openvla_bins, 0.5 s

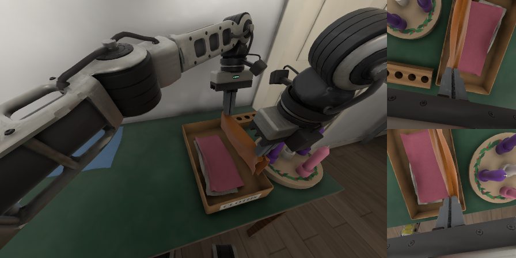R 158 48 298, -5 61 79, 96 -18 20, 3. L 113 -60 421, 5 86 51, -97 17 -20, 3. Base. Head 0 41. Camera 1108, 0 -75 -66

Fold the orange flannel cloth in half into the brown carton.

124 147 143 128 129 129 7 123 147 144 127 129 129 4 128 128 128 128 128
